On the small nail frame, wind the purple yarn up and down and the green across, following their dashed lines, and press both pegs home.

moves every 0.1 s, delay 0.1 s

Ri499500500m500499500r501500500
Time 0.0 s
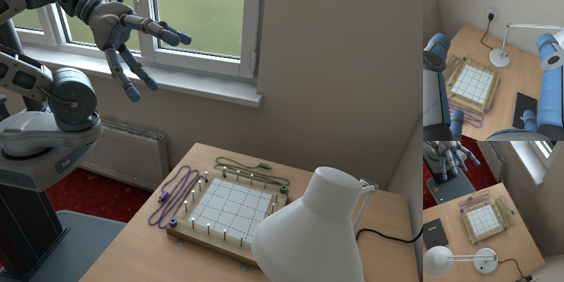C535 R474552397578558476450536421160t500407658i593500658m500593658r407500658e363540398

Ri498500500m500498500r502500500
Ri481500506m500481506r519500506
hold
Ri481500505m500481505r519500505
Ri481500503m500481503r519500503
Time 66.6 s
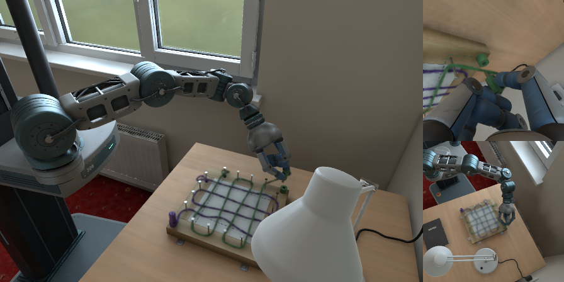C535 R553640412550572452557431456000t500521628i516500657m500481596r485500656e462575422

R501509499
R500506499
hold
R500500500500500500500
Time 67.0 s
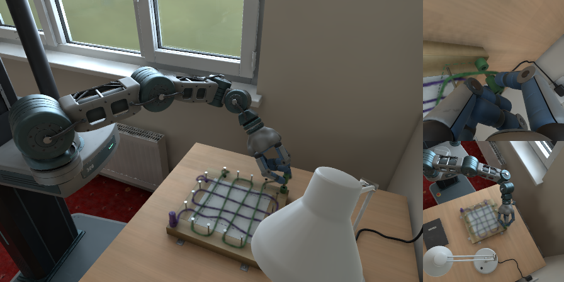C535 R554643411551570451550429451000t500521628i516500657m500481596r485500656e462578422

R500500500
hold
R500501500
R500502500
R500503500
R500503500
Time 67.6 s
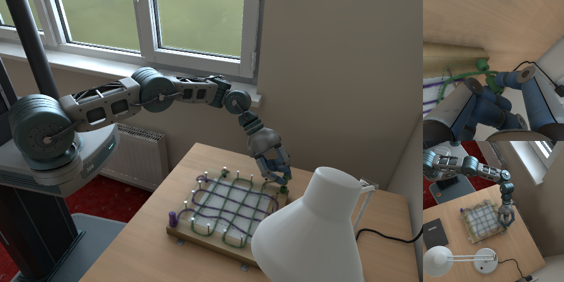C535 R554644411551570451550429451000t500521628i516500657m500481596r485500656e462578422

R500503500
R500503500
R500503500
R500503500
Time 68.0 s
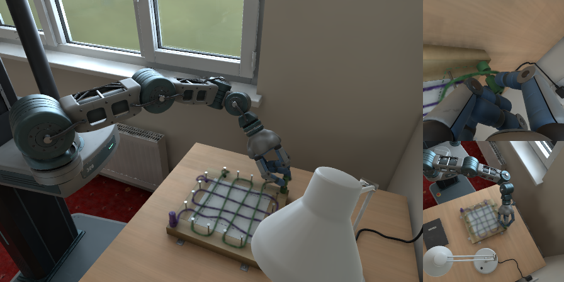C535 R554645411551570451550429451000t500521628i516500657m500481596r485500656e462579422

R500503500
hold
hold
hold
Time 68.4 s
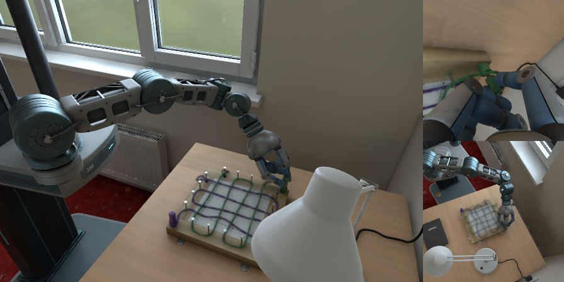C535 R554646411552570451550429451000t500521628i516500657m500481596r485500656e462579422

Ri507500500r493500500
hold
Ri507500499r493500499
Ri508500500r494500500
Ri504500501r498500501
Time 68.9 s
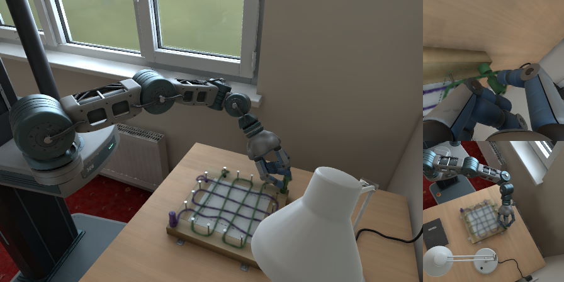C535 R554646411551570451550429451000t500521628i522500656m500481596r479500656e462579422

Ri501500502
Ri499500501r501500501
Rr501500501
hold
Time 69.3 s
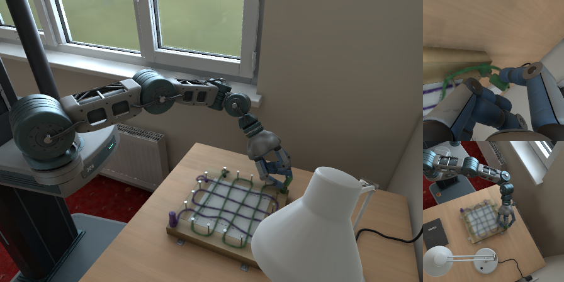C535 R554646411551570451550429451000t500521628i525500657m500481596r477500657e462579422

hold
hold
R497496502503500503500e498498498
R495492505506500506500
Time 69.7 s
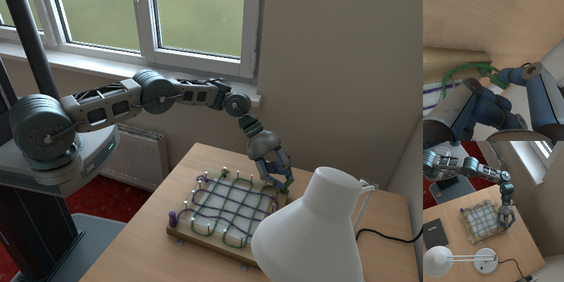C535 R554646411551570451550429451000t500521628i525500657m500481596r477500658e462579422

R496485504508500508500
R500482500509500510500
R505482494508500509500
R509486492507500508500
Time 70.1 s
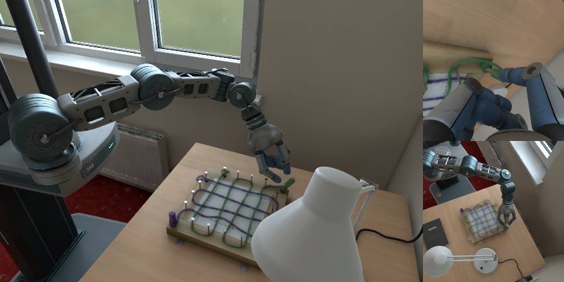C535 R552641413543580459557440444000t500521628i525500657m500481596r477500658e463574419

R507492494504500505500
R503497498502500502500
hold
hold
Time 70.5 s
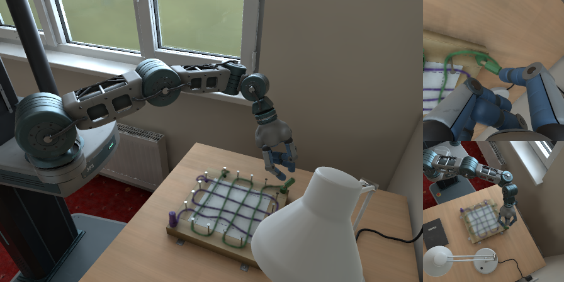C535 R554638411537586464562448441000t500521628i525500657m500481596r477500658e467570416

hold
Ri493500501r507500501
hold
Ri493500501r507500501
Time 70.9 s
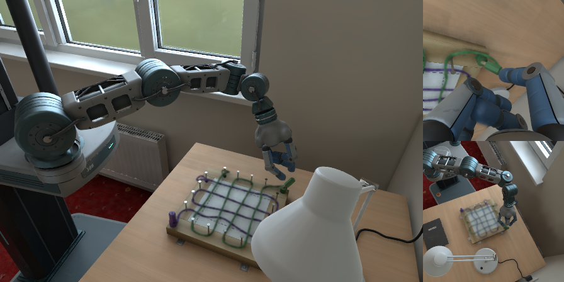C535 R554638411537586464562448440000t500521628i524500658m500481596r479500658e467570416

Ri492500500r510500498
Ri491500499r509500498
Ri491500498r507500498
hold
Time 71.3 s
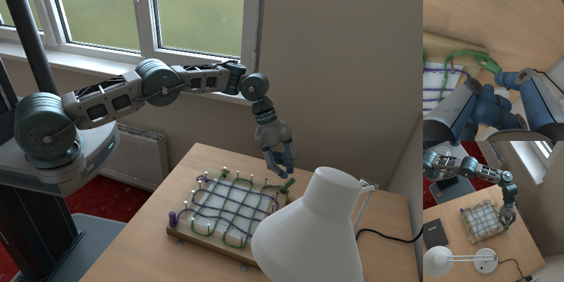C535 R554638411537586464562448440000t500521628i514500658m500481596r489500657e467570416

hold
Ri498500499
hold
hold
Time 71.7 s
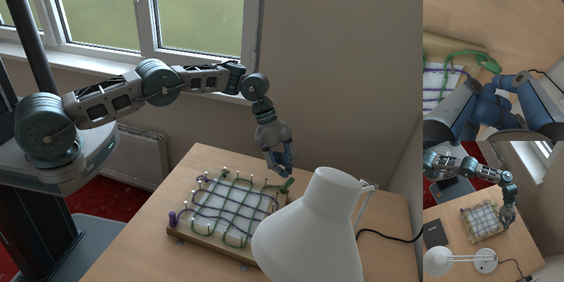C535 R554638411537586464562448440000t500521628i509500657m500481596r492500657e467570416

hold
hold
hold
hold
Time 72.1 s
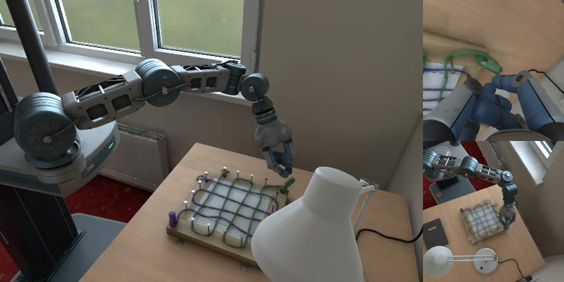C535 R554638411537586464562448440000t500521628i509500657m500481596r492500657e467570416

hold
hold
hold
hold
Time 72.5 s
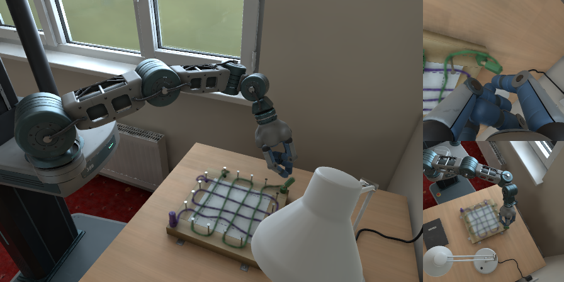C535 R554638411537586464562448440000t500521628i509500657m500481596r492500657e467570416

hold
hold
hold
hold
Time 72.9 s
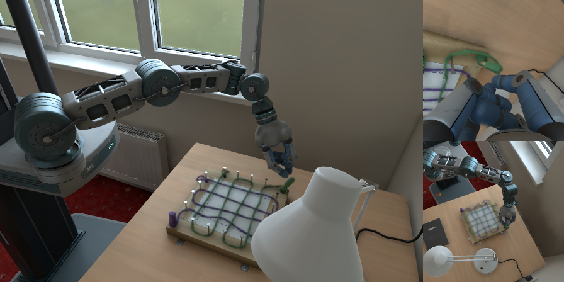C535 R554638411537586464562448440000t500521628i509500657m500481596r492500657e467570416

hold
hold
Ri505500501r494500501
Ri507500500r493500500
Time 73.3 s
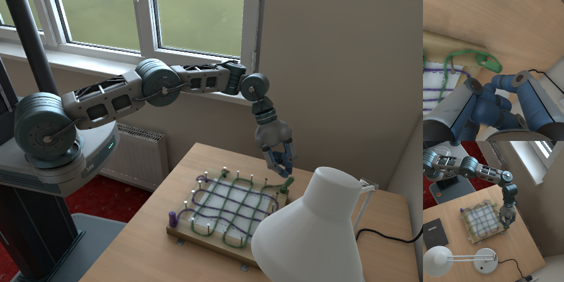C535 R554638411537586464562448440000t500521628i509500657m500481596r492500657e467570416

Ri507500500r493500500
Ri507500500r493500500
Ri508500501r492500501
hold
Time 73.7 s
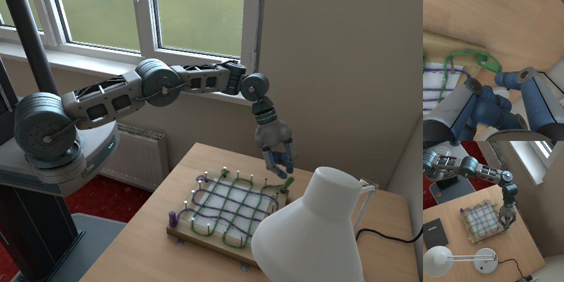C535 R554638411537586464562448440000t500521628i516500657m500481596r484500657e467570416

Ri504500500r496500500
hold
hold
hold
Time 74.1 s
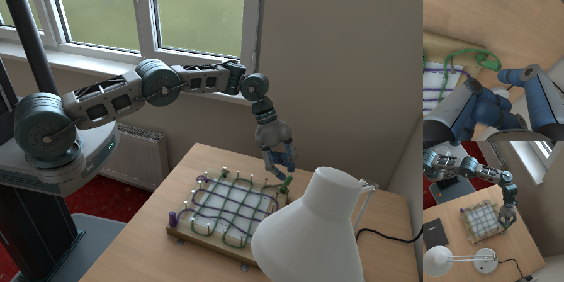C535 R554638411537586464562448440000t500521628i522500658m500481596r478500658e467570416

hold
hold
hold
hold
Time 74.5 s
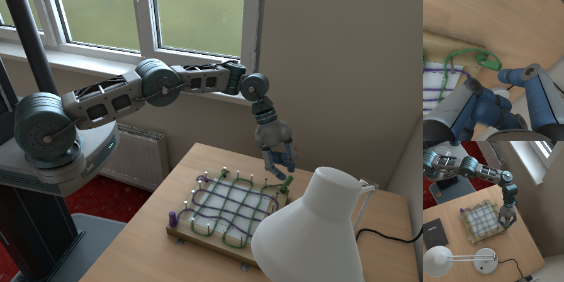C535 R554638411537586464562448440000t500521628i522500657m500481596r478500657e467570416

R503501501499486505500
R506502502499471510500
R507502501499464513500e500495478
R507502503499461513500
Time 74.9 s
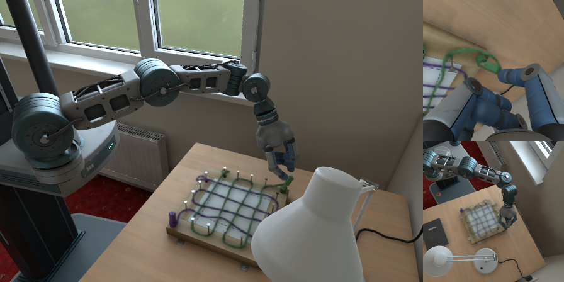C535 R556638411537588470575453454000t500521628i522500657m500481596r478500657e466569413

R508503505498460514500
R508502503498461514500
R508503504499463513500
R507502502500466511500e518503489
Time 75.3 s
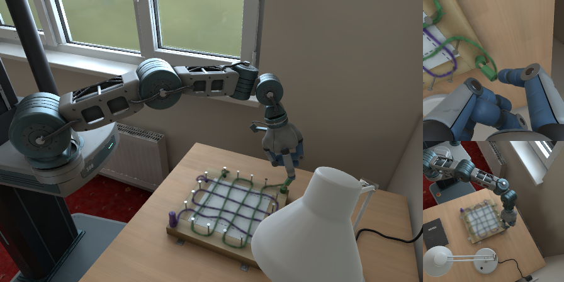C535 R559640413531594487595470505000t500521628i522500657m500481596r478500657e470567406

R505502501500473509500e516506493
R503503501499480507500
R500506500500488505500
R497511497500494502500
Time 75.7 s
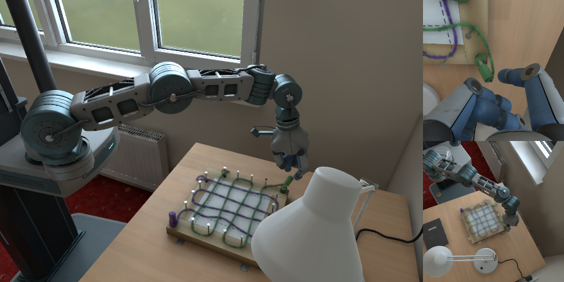C535 R560641414520598497589483543000t500521628i522500657m500481596r478500657e477568403

R495514495
R494513495
R496509497500500500500
hold
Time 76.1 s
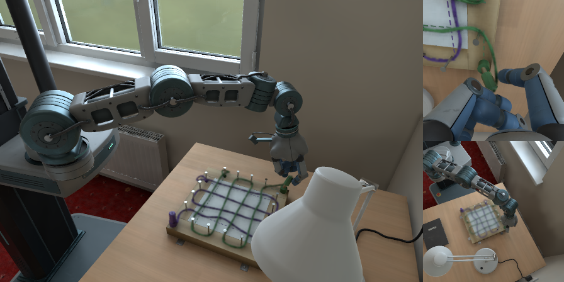C535 R559646413519598498586485548000t500521628i522500657m500481596r478500657e477570402

hold
hold
Ri493500501r507500501
Ri484500492r516500492
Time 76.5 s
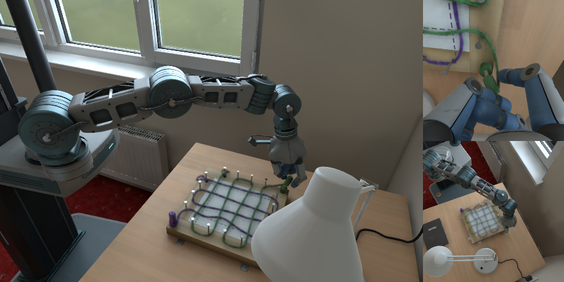C535 R558647413519598497586485548000t500521628i522500657m500481596r478500657e476570401

Ri484500492r516500492
Ri484500491r516500491
Ri485500490r515500490
Ri485500490r515500490
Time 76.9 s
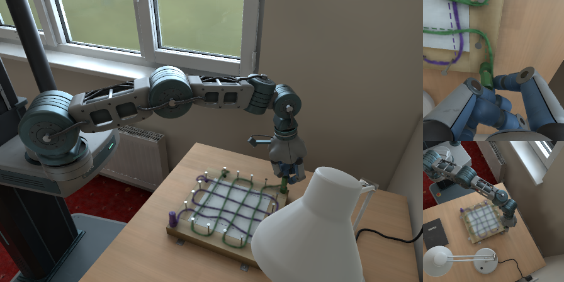C535 R558647413519598497586485548000t500521628i510500652m500481596r491500652e476570401

Ri485500490r515500490
Ri485500490r515500490
hold
hold
R499500499504499493500
